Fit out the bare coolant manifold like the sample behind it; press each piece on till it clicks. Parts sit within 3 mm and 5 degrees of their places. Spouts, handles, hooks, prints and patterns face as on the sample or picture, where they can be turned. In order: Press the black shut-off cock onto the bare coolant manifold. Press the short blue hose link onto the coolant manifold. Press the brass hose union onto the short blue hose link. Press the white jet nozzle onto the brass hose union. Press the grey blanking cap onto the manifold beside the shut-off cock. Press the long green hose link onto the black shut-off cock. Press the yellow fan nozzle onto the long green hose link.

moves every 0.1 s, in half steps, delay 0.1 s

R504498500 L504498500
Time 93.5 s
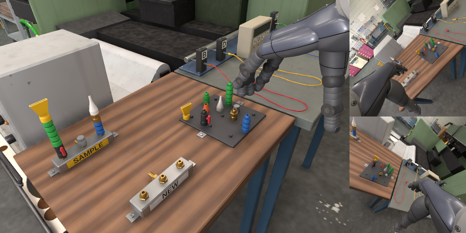C537 R599553385500600500444500583096t515488623i521606624m504606625r487607622l472604602e631555313 L535549318500600500556499417096t515512623i521394624m504394625r487393622l472396602e549544234

B504500500
B515500500
B529500500
B538500500
B540500499
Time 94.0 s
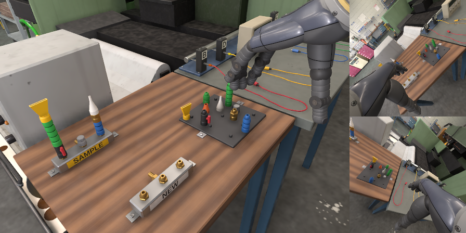C537 R595552391500600501444499583096t515488623i521606624m504606625r487607622l472604602e627555318 L531548323500600500556500417096t515512623i521394624m504394625r487393622l472396602e545544239

R497504507 L497502507 B534500499
B521500500
hold
hold
hold
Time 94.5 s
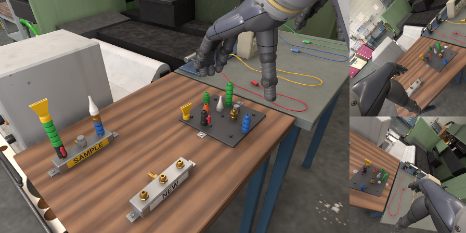C537 R587554403501600500444500583096t515488623i521606624m504606625r487607622l472604602e619555330 L523549336501600499556499417096t515512623i521394624m504394625r487393622l472396602e537544251

hold
hold
hold
hold
hold
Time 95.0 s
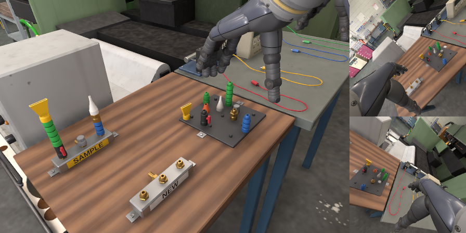C537 R587554403501600500444500583096t515488623i521606624m504606625r487607622l472604602e619555330 L523549336501600499556499417096t515512623i521394624m504394625r487393622l472396602e537544251

hold
hold
hold
Li501500500r500505501
Lm501500500r500528499l501515506
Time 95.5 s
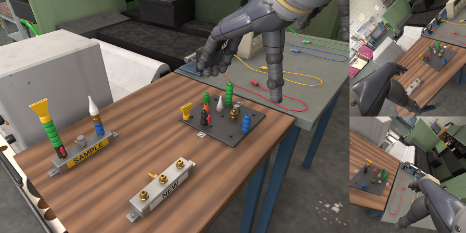C537 R588553402501600500444500583096t515488623i521606624m504606625r487607622l472604602e619555329 L524549335501600500556499417096t515512623i521394624m504394625r487393622l472396602e538544251

Li502500500m502500500r501560478l505546502
Lr502560452l507564478
Lr504536447l506549454
Ll503521458
Li501500500l500502477
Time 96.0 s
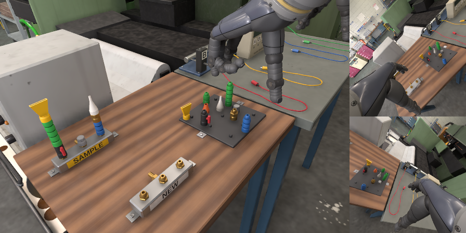C537 R588553402500600500444500583096t515488623i521606624m504606625r487607622l472604602e619555329 L524549335501600500556499417096t515512623i523394624m506394625r490460573l479463574e538544251

Ll500498494
R507498503 L502502503500502500500t500494501i500510501m500507500r500500499l501499496
R517498508 L501508513500504500500t500488501i500515501m500512500
R531500518 L500518529500508500500t500488501i500514501m500512500
R552500533 L496532550500516500500t500487500i500511500m500512500
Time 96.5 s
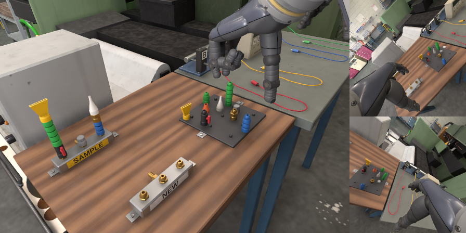C537 R590553403500600500444500583096t515488623i521606624m504606625r487607622l472604602e619555330 L523550337501600499554499416084t515504624i524407626m506402625r490460566l479461560e537545252

R571500547 L494544565501520502500t500488500i500511500m500512500
R581500555e490488540 L493550574501522502500t500487500i500511500m500512500
R581500552e489478538 L493552574501524502500t500487500i500511500m500512500
R571498544e488466526 L492554572501524502500t500489500i500505500m500511500
R557498533e492470524 L493554571501524502500t500497500i500505500m500505500
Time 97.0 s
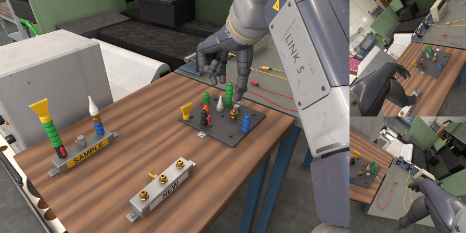C537 R608554417500600500444500583096t515488623i521606624m504606625r487607622l472604602e617553339 L521563355500600499536499407049t515485624i524423626m506420625r490460566l479461559e533551263

R539498520e496484519 L493554571501524502500t500498500m500504500
R524500511 L492554572501522502500m500501500
R510498505 L492554572502522499500t500492499i500505499m500505499r500500498l500500499
L492556572502522499500t499500500i500501500m501500500r499500500l500500501e496514557
L493558571501522502500t500499500m501500500e498512556
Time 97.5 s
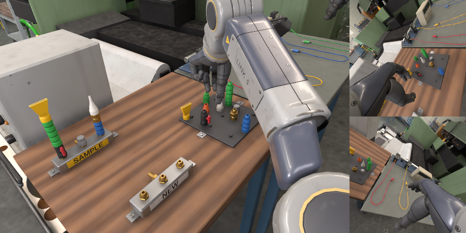C537 R615553421500600500444500583096t515488623i521606624m504606625r487607622l472604602e616548343 L518579375501600499515499401037t515479624i524428625m506427625r490460565l479461559e532557278

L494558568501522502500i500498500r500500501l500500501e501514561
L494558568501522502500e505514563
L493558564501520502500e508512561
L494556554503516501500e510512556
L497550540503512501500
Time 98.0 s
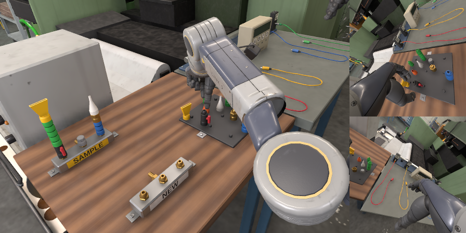C537 R615553421501600500444500583096t515488623i521606624m504606625r487607622l472604602e616548343 L515595394500600499494499400039t515480624i524427625m507426625r490460566l479461560e532560294

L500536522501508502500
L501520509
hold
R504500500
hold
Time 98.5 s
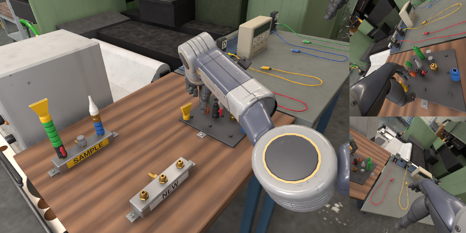C537 R615553421501600500444500583096t515488623i521606624m504606625r487607622l472604602e616548343 L515603398500600500489500401039t515480624i524427625m507426625r490460566l479461560e534563300

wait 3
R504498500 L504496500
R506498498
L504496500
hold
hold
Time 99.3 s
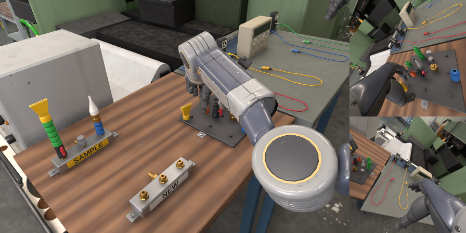C537 R616553421501600500444500583096t515488623i521606624m504606625r487607622l472604602e616548343 L515602398500600500490500401039t515480624i524427625m507426625r490460566l479461560e534563300

L504498500500496500500
L506496501500490500500
L507496503500480500500
L509496503500472500500
L510496505500466500500
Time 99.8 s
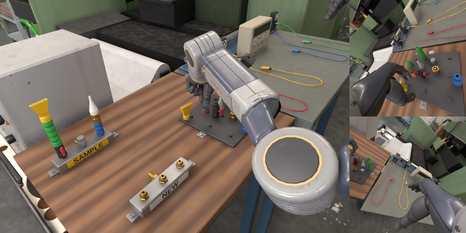C537 R616553421501600500444500583096t515488623i521606624m504606625r487607622l472604602e616548343 L516602399500600500500500400039t515480624i524427625m507426625r490460566l479461560e534563299

L509496506500462500500e498496497
L510496505500462500500
L510494505500462500500
L510494505500460500500
L509496506500460500500
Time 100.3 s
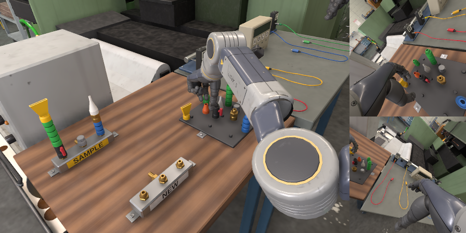C537 R616553421501600500444500583096t515488623i521606624m504606625r487607622l472604602e616548343 L518601401500600500535500406039t515480624i524427625m507426625r490460566l479461560e534563299

L510496505500462500500
L510496505500462500500
L510496505500462500500e502492525
L510496505500462500500
L509496506500460500500
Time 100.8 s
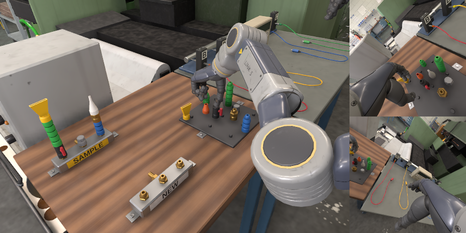C537 R616553421501600500444500583096t515488623i521606624m504606625r487607622l472604602e616548343 L519601402500600500566500425039t515480624i524427625m507426625r490460566l479461560e535563303

L510498508500460500500
L510498505500462500500
L510496505500462500500
L509496506500462500500
L509498506498462501500e513488542
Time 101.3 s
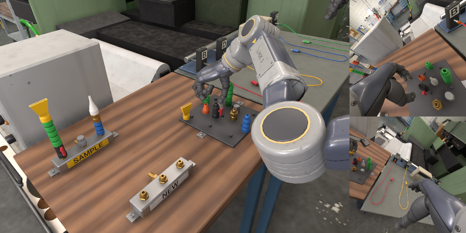C537 R616553421501600500444500583096t515488623i521606624m504606625r487607622l472604602e616548343 L521600404500600500589500454039t515480624i524427625m507426625r490460566l479461560e537562312

L510498505498462501500e514486544
L510498505500462500500e518490543
L510498505500462500500e521492544
L509498503500462500500
L508498505500462500500
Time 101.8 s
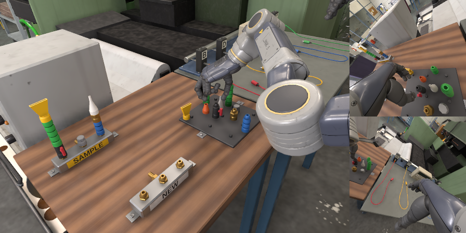C537 R616553421501600500444500583096t515488623i521606624m504606625r487607622l472604602e616548343 L523600406500600500599500488039t515480624i524427625m507426625r490460566l479461560e542560323

L509500506500462500500
L510502505498462501500
L510502505498462501500
L508502505500468500500
L507504503500474500500
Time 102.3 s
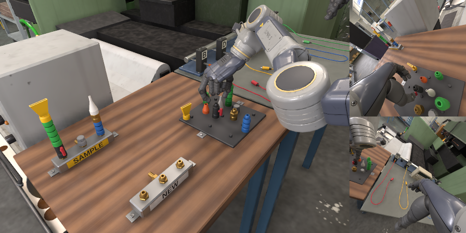C537 R616553421501600500444500583096t515488623i521606624m504606625r487607622l472604602e616548343 L525601407500600500597500524039t515480624i524427625m507426625r490460566l479461560e549558334

L506506501500480500500
L504506500500488500500
hold
hold
hold
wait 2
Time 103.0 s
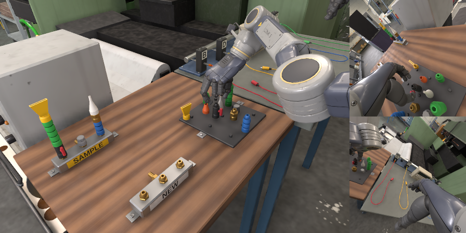C537 R616553421500600500444500583096t515488623i521606624m504606625r487607622l472604602e616548343 L526602408500600500593500536039t515480624i524427625m507426625r490460566l479461560e553557339

L502500499
hold
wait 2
L502516496t500495500i500504500m500505500
L502536496501502502500
L501544497t500495500i500504500m500505500
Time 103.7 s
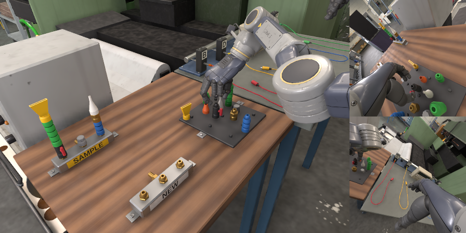C537 R616553421500600500444500583096t515488623i521606624m504606625r487607622l472604602e616548343 L525604408500600500593500536037t515479624i524427625m507427625r490460566l479461560e553558339

L501542497500502500500t500496500i500504500m500505500e504510500
L502530499t500496500i500504500m500505500
L501518497i500504500m500505500
Lt500496500i500504500m500505500
L503500498t500496500i500504500m500505500
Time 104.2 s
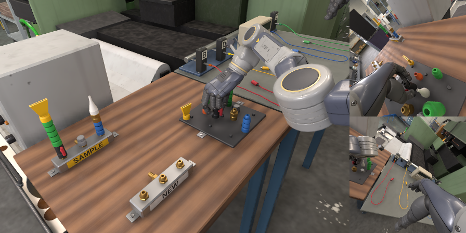C537 R616553421501600500444500583096t515488623i521606624m504606625r487607622l472604602e616548343 L525614407500600500594500535023t515472624i524434625m507435625r490460566l479461560e554561338

Lt500496500i500504500m500505500
Lt500501500i500504500m500501500
Li500505500
L502496499t500493498i500502499m499504498r500500499l500500499
L502490499t501482495i499504498m499508497r500500497l500500497
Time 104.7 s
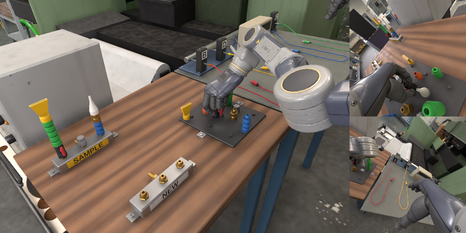C537 R616553421500600500444500583096t515488623i521606624m504606625r487607622l472604602e616548343 L525614407500600500594500535018t515472625i524439626m507439626r490460566l479461560e554561338

L501480497i499504498l501500497
L497470488t502483495i499507498m500508497r500500497
L488464474t502483495i498508497m500509496r500500497l501499497
L475466454r500500497
L462470437r500500497
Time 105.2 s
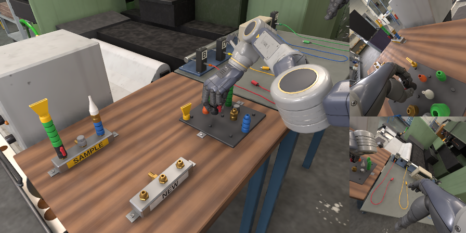C537 R616553421500600500444500583096t515488623i521606624m504606625r487607622l472604602e616548343 L524608405500600500594500534014t515468624i524438625m507440625r490460563l479461556e551560335

L453474419r500500497l500500498
L447476410e454506420
L446480409r500499497l500500498e460504419
L446482409t502482494i499509498m499510496l500499498e469506418
L446486409t502479493i499510497m499511495e474506419
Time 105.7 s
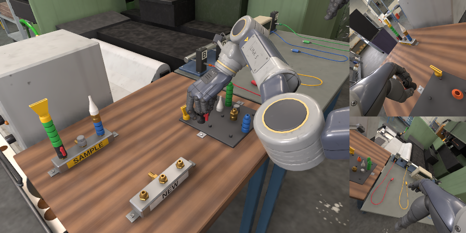C537 R616553421501600500444500583096t515488623i521606624m504606625r487607622l472604602e616548343 L510602384500600500594500535014t515468624i523438625m507440625r491460559l479460553e539562315

L446486409r499499499e481506422
L446488409t502481494i499509497m499510496l500499499e487504420
L446488409500498500500t502480493i498510497m499511495r499499499e491502423
L446492409t502482494i498509497m500510496r500499499e496502424
L446492409t502483494i498508497m500509496r500498499e501502428
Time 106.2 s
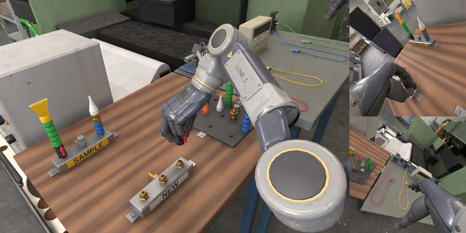C537 R616553421501600500444500583096t515488623i521606624m504606625r487607622l472604602e616548343 L495599359500600500594500535014t515468624i524439625m506441625r490459557l478458551e534564292

L446494409e505500430
L448496412e507500436
L455500422499498503500e508500445
L462502434
L476504456
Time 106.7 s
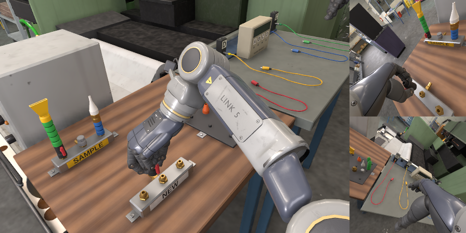C537 R616553421501600500444500583096t515488623i521606624m504606625r487607622l472604602e616548344 L480598335500600500593500536014t515468624i523438625m506440625r490457556l478458551e535564274

L488506474
L495504489
L501500497
hold
hold
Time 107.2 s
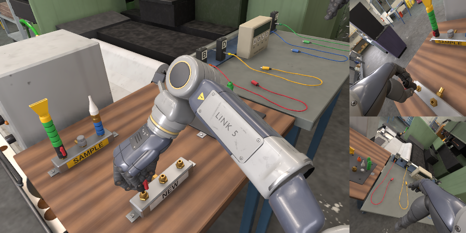C537 R616553421501600500444500583096t515488623i521606624m504606625r487607622l472604602e616548344 L475600329500600500593500536014t515468624i523438625m506440625r490457556l478458551e537565269

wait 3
L504496502
hold
hold
L503498498t501484495
L503500498
L504508500498496501500
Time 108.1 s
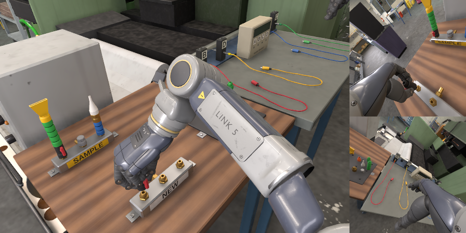C537 R616553421501600500444500583096t515488623i521606624m504606625r487607622l472604602e616548344 L476599329500600500593500536014t515468624i523439625m506440625r490457556l478458551e536565270

L506516501497492502500
L506520501497492502500
L503520501498494504500
L503520501
L503520498
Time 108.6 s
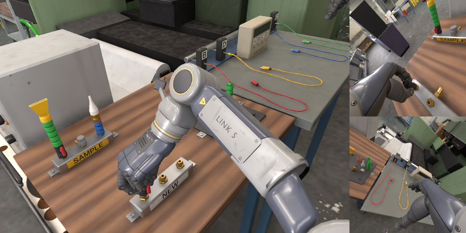C537 R616553421501600500444500583096t515488623i521606624m504606625r487607622l472604602e616548344 L476605329498600498591503541014t515468624i523439625m506440625r490457556l478458551e537567272

L503522498
L502522499
L504526500t501482494m500509496e502504503
L504532500t501479493i499509497m500510495
L504534500t503476492i499510497
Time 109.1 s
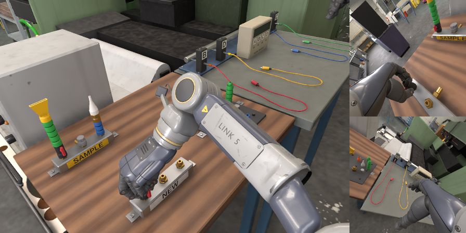C537 R616553421500600500444500583096t515488623i521606624m504606625r487607622l472604602e616548344 L476608329496600498591505541014t515469624i523439625m506441624r490457556l478458551e538569272

L504536500t503475491i498511497m499511496
hold
L504536500i498511496
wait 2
L503522498
L503508498
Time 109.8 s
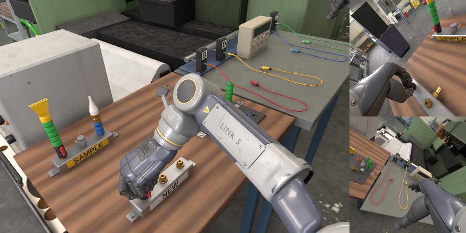C537 R617553421500600500444500583096t515488623i521606624m504606625r487607622l472604602e616548344 L476608329495600498591505541013t515468624i524439625m505441623r490457556l478458551e538569272

L503498498
L504492500
L506490498
Lt502479492i498509497m500510496
Lt502477492i498511497m500511495
